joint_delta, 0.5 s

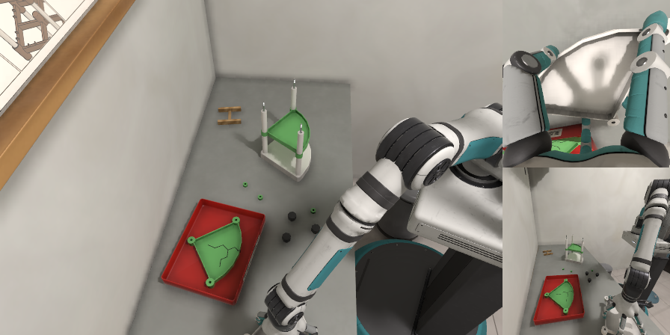R joints -61 60 85 0 35 32, 346 518 56, 0 0 -100, 87 49 0, 129, tips 0 -74 147, 106 -35 135, 43 58 147, -42 58 147, -105 -34 136. Torso joints 706. Base. Camera 233 787 1110, 34 -54 -77, -88 -48 -5

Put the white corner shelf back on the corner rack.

R593334671500496408485t500532498i494502505m481475498r519475498l506502505 B500500500
